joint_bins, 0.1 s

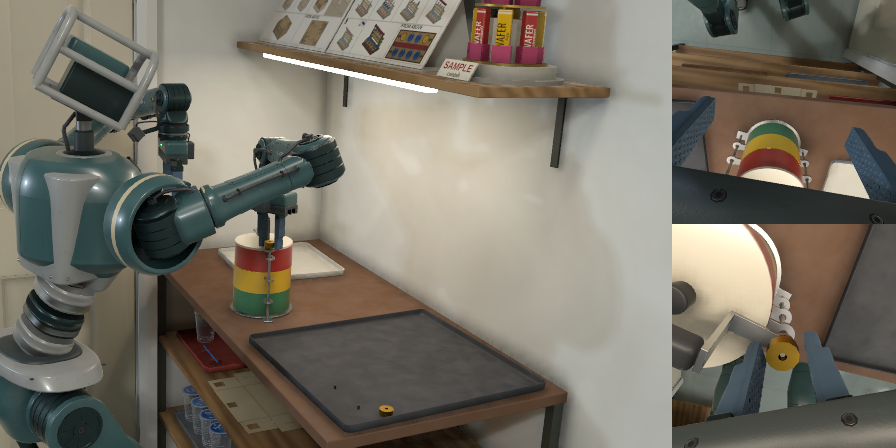R joints 114 26 -106 99 -70 82 58, 443 -78 191, 1 -1 -100, 18 -98 1, 33. L joints 113 29 -74 121 -58 102 -108, 281 72 296, -1 1 -100, 43 90 0, 110. Torso joints 367. Base. Camera -782 -1447 725, 70 67 -26, 70 -71 5

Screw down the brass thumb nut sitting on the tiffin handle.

125 128 132 128 125 132 90 77 128 128 128 128 128 128 128 255 128 128 128 128
